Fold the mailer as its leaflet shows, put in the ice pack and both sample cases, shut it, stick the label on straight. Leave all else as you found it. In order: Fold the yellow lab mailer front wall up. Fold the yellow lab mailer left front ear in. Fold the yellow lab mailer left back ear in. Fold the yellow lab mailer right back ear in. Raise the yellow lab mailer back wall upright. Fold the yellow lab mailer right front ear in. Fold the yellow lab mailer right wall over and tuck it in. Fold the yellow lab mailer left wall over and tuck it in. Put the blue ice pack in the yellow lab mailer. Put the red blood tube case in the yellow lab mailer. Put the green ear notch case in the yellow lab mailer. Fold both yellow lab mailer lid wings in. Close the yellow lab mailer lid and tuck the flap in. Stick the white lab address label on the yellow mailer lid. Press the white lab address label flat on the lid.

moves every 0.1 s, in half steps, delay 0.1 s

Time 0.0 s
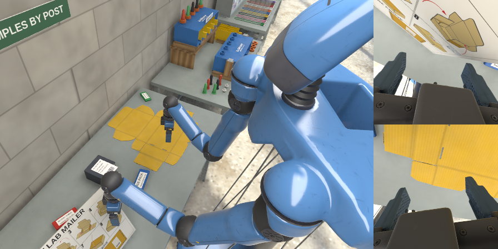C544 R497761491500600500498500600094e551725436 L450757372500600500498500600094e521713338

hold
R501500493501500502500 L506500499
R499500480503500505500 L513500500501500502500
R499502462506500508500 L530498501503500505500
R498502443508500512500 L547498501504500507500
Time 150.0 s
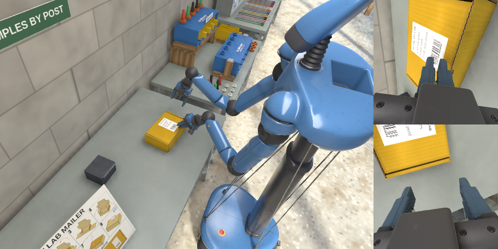C544 R508758562471596502416474547075e590737531 L512775525434567534559574469009e584747433

hold
L488474505495500490491
L474456514492500482500
L463472521492500482500
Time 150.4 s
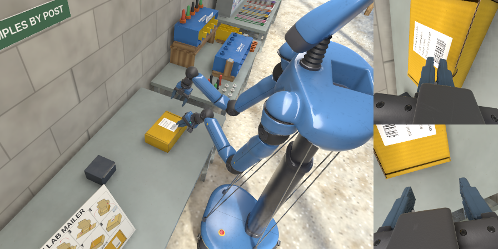C544 R508758562471596502416474547075e590737531 L510771526437570532563571468009e583747435

L455500524492500485500
L440514532490500484500
L425518540489500479500
L426522539490500481500
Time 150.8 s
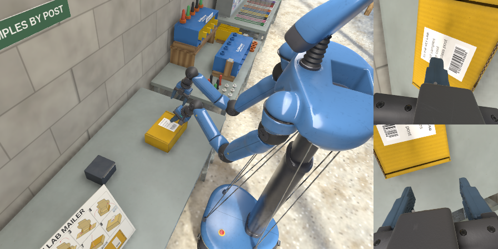C544 R508758562471596502416474547075e590737531 L498772532447580527571559463000e573741447

L438526534493500483500
L462528519495500490500
L485524508
L500528500
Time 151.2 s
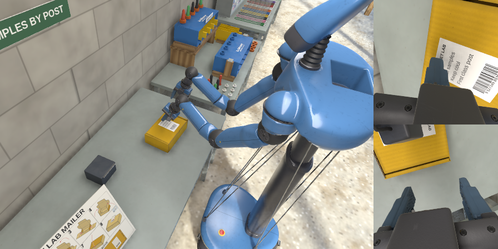C544 R508758562472596502416474547075e590737531 L486778538456587522577550460000e560729460

L501526498
L500518500
L503506500
L514492493
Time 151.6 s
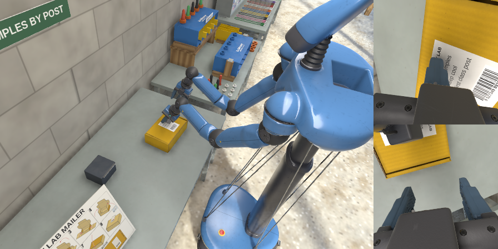C544 R508758562471596502416474547075e590737531 L487781538455586523577551461000e560728460

L529480485
L537484479
L541498478
L529514485
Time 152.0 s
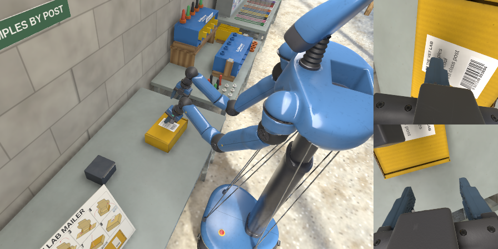C544 R508758562472596502416474547075e590737531 L493779535455586523577550461000e563733456

L510524495
L499518502
L500504500
L512492492
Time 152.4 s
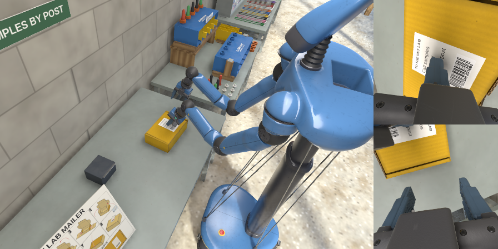C544 R508758562471596502416474547075e590737531 L495781534455586523577551461000e566735454

L526480486
L537482482
L540498479
L526516486
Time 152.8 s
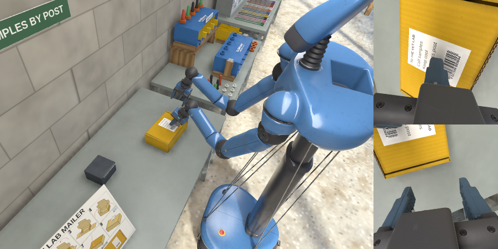C544 R508758562472596502416474547075e590737531 L501779531455586523577550460000e569738451

L508524494
L500518500
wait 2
L500500500
L504490498
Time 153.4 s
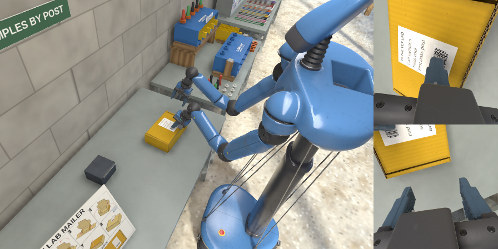C544 R508758562471596502416474547075e590737531 L504782529455586523577551461000e572740448

L508472497
L512452495501500498540
L516438490501500498540
L519428490500500500540
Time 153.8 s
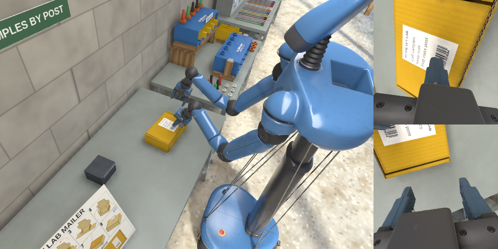C544 R508758562472596502416474547075e590737531 L505776529456587523577550461000e572740448

L519430490499500502540
L515438492500500500540
L511456494498500499540
L507472495500500500540
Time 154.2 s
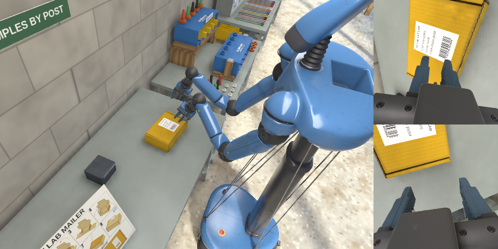C544 R508758562471596502416474547075e590737531 L509761526455586523577550461031e573740449

L504486498500500500535
hold
L500500500
hold
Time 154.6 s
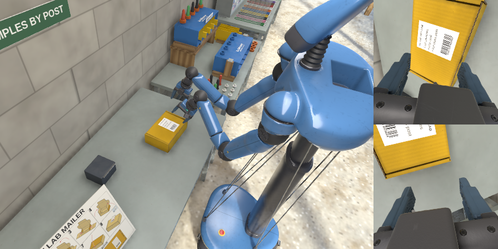C544 R508758562471596502416474547075e590737531 L510757526456587523577550461080e573740449

hold
hold
hold
hold
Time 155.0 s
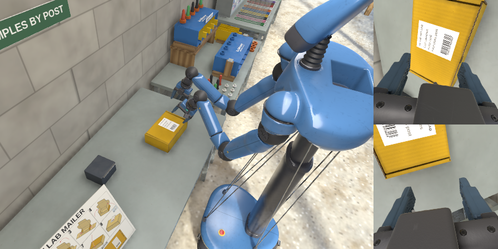C544 R508758562471596502416474547075e590737531 L510758526456587523577550460080e573740449

hold
hold
hold
hold
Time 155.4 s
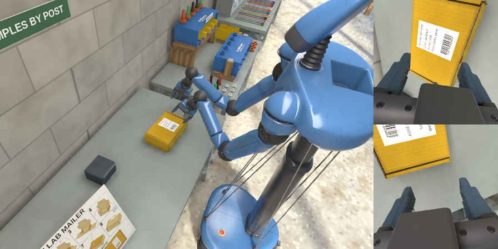C544 R508758562471596502416474547075e590737531 L510758526456587523577550460080e573740449

done
